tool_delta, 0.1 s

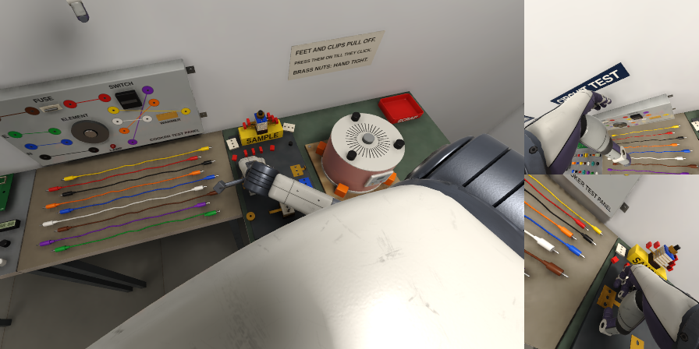R -44 725 388, 0 100 0, -27 0 96, 26, tips 16 19 107, 17 75 107, 6 44 74, -10 40 66, -21 40 59. L -292 200 429, 0 100 0, 56 0 -83, 96, tips 15 12 123, 21 -106 124, 4 -106 125, -13 -107 122, -28 -104 102. Base. Head -34 60. Camera 1521, 0 87 50, 100 0 0

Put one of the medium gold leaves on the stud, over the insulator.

R500500509500500500501t500500500i500500500m500500500r500500500l500500500 L500500500 B500500500 E499499
